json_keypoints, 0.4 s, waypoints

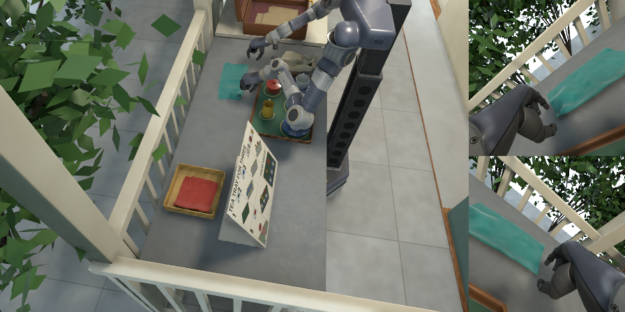R 459 -181 77, 21 0 -98, 98 0 21, 19, tips 15 23 124, 15 71 125, 7 44 74, -10 40 66, -21 39 59. L 461 78 75, 21 0 -98, -98 1 -21, 19, tips 15 -23 124, 15 -71 126, 6 -44 74, -10 -40 66, -21 -39 59. Base. Camera 318 1334 1270, 9 -56 -82, -99 -16 0
{"right": {"points": [433.9, -181.2, 194.0, 439.8, -181.3, 72.6, 477.7, -181.4, 80.6], "thumb": [14.8, 23.4, 124.0], "index": [15.2, 70.6, 125.4], "middle": [6.5, 43.7, 74.4], "ring": [-10.0, 40.1, 66.2], "little": [-21.5, 38.7, 59.2]}, "left": {"points": [435.6, 78.1, 192.2, 441.3, 78.0, 70.8, 479.8, 77.6, 78.9], "thumb": [14.8, -22.9, 124.4], "index": [15.4, -70.5, 125.6], "middle": [5.8, -43.9, 74.0], "ring": [-9.8, -40.0, 65.9], "little": [-21.0, -39.3, 59.5]}, "base": [0.0, 0.0, 0.000]}

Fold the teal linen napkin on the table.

{"right": {"points": [435.7, -180.0, 195.8, 441.0, -179.9, 74.3, 479.9, -179.5, 82.5], "thumb": [14.8, 22.4, 124.0], "index": [15.2, 71.7, 125.4], "middle": [6.5, 43.1, 73.7], "ring": [-10.1, 40.6, 65.5], "little": [-21.0, 39.2, 58.8]}, "left": {"points": [436.2, 80.7, 196.2, 441.8, 80.6, 74.7, 480.0, 79.9, 82.8], "thumb": [14.9, -22.9, 124.7], "index": [15.1, -70.3, 125.5], "middle": [6.2, -43.3, 73.2], "ring": [-9.9, -40.2, 65.1], "little": [-20.7, -39.3, 59.6]}}
